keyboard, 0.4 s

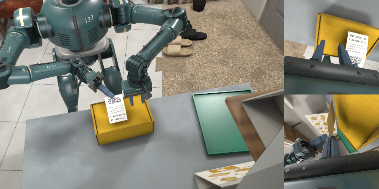R -140 903 706, 77 28 -58, -9 94 33, 0. L -28 890 666, -1 100 0, -96 -1 -26, 35. Base. Camera 1824, -1 79 62, 100 1 0

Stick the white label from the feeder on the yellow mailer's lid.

R> f18 x1 L> a23 f7 s13 z6
